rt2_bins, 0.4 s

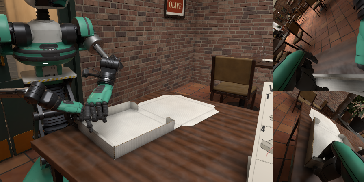R 484 10 804, -4 21 -98, 13 97 20, 1, tips 16 34 123, 16 54 125, 7 45 62, -10 43 55, -22 42 51. L 646 28 870, 14 0 -99, -58 81 -8, 49, tips 15 -3 124, 15 -90 125, 6 -43 74, -10 -40 66, -21 -39 60. Base. Camera 1228 -199 1182, -79 53 -30, 56 83 0

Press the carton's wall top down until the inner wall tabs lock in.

0 128 128 128 128 128 128 255 128 128 128 128 128 128 128 128 128 128 128 128 128 128 128 147 126 134 113 122 178 124 128 128 128 128 128 128 128 128 128 128 128 128 128 128 128 128 128 128
